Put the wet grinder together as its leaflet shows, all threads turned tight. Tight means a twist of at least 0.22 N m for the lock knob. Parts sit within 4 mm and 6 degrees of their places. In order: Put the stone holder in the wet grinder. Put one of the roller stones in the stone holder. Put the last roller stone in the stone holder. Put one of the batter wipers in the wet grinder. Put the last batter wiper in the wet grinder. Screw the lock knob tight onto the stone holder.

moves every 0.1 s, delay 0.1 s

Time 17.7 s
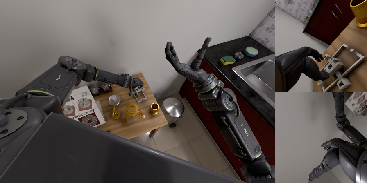C559 R536552319489417555406527522081t513490603i518589604m503590605r489590602l476588586e597611230 L498678364489597521411500455042t513487604i520433605m505433605r492466556l482467550e434583319 E519559

R547527494482510533500
R548531491482511533500
R549535488482512532500
R549540484482512532500
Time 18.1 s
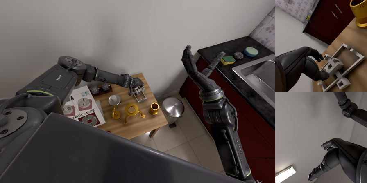C559 R552560319523433570404497529081t513490603i518589604m503590605r489590602l476588586e584619215 L498678364489597521411500455042t513487604i520433605m505433605r492466556l482467550e434583319 E519559

R549543480483513531500
R546545477483514530500
R542543475484514527500
R533536477487512522500
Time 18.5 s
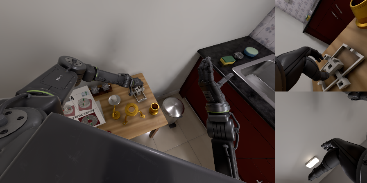C559 R569574314551460576414474544081t513490603i518589604m503590605r489590602l476588586e571622200 L498678364489597521411500455042t513487604i520433605m505433605r492466556l482467550e434583319 E519559

R524528482491509516500
R516519487494506511500
R511513490496504507500
R508509492497504505500
